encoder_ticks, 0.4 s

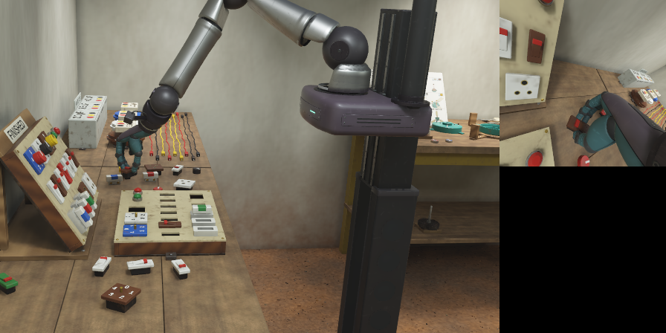R joints 34 68 28 91 62 -37 -57, 603 -176 93, 0 0 -100, 73 -69 0, 19, tips 15 28 124, 23 62 125, 7 62 125, -10 42 57, -21 40 52. Torso joints 848. Base. Camera 549 1355 559, -18 -94 -28, -98 17 6
2438,2827,2363,3089,2751,1628,1400,19,15,28,124,23,62,125,7,62,125,-10,42,57,-21,40,52,848,0,0,2048

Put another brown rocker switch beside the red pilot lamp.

2392,2819,2397,3159,2866,1448,1568,4,16,45,119,23,53,123,6,55,122,-10,43,56,-21,41,51,848,0,0,2048
